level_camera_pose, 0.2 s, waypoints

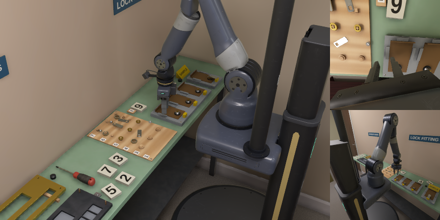R 20 952 1401, 2 100 0, 15 -1 99, 32. Base. Camera 1008, 1 57 82, 100 -2 0
R505738600502600500515499599032 B500500500

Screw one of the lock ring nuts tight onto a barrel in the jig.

R496738590501600500509500600032
